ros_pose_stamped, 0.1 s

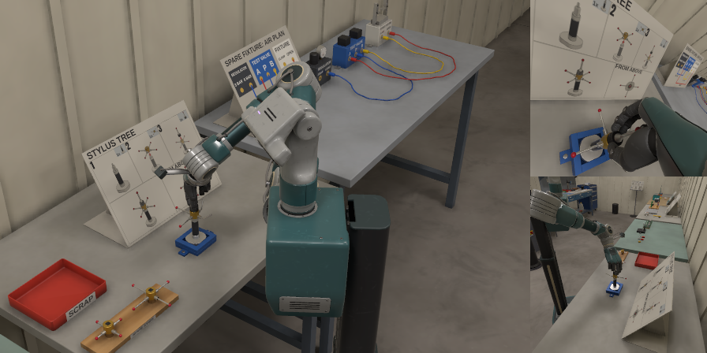R 335 -456 141, -1 1 -100, 26 -97 -1, 17, tips 16 32 123, 23 64 125, 6 66 125, -10 40 62, -21 39 56. Base. Camera 72 1217 1314, 3 -84 -54, -100 -4 1
pose: {position: {x: 0.3350, y: -0.4557, z: 0.1414}, orientation: {x: -0.992, y: -0.129, z: 0.003, w: 0.005}}
gripper: {position: 0.0175}
thumb: {thumb_x: 0.0157, thumb_y: 0.0321, thumb_z: 0.1232}
index: {index_x: 0.0229, index_y: 0.0636, index_z: 0.1247}
middle: {middle_x: 0.0059, middle_y: 0.0656, middle_z: 0.1247}
ring: {ring_x: -0.0101, ring_y: 0.0402, ring_z: 0.0622}
little: {little_x: -0.0208, little_y: 0.0391, little_z: 0.0558}
base: {forward: 0.0000, left: 0.0000, turn_left: 0.000}

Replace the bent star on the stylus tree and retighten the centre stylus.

pose: {position: {x: 0.3358, y: -0.4561, z: 0.1418}, orientation: {x: -0.987, y: -0.163, z: 0.004, w: 0.001}}
gripper: {position: 0.0026}
thumb: {thumb_x: 0.0156, thumb_y: 0.0367, thumb_z: 0.1222}
index: {index_x: 0.0224, index_y: 0.0617, index_z: 0.1244}
middle: {middle_x: 0.0059, middle_y: 0.0596, middle_z: 0.1237}
ring: {ring_x: -0.0101, ring_y: 0.0402, ring_z: 0.0592}
little: {little_x: -0.0201, little_y: 0.0398, little_z: 0.0544}
base: {forward: -0.0001, left: 0.0000, turn_left: 0.000}
